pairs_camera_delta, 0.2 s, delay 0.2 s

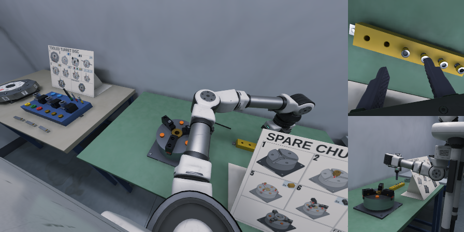R 474 117 597, 1 72 69, 98 -13 13, 52. Base. Camera 613, 0 -72 -70

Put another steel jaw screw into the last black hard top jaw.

position x=+0 y=+20 z=+22 rotation rx=+0.0 ry=+0.1 rz=+0.0 grip=-17
